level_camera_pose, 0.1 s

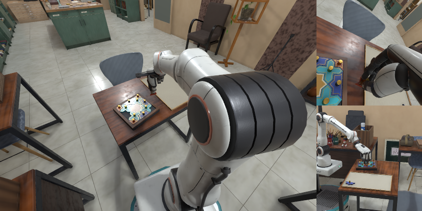R -31 507 620, 1 100 3, -26 -3 96, 3, tips 22 55 177, 34 78 178, 9 80 178, -14 57 89, -31 56 81. Base. Camera 612, 0 73 69, 100 0 0
R492627405501600503474497596003t500500500i500500500m500500500r500500500l500500500 B500500500

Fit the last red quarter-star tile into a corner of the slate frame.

R491627392498600502458498591000t500504499i499499500m500497499l501500501
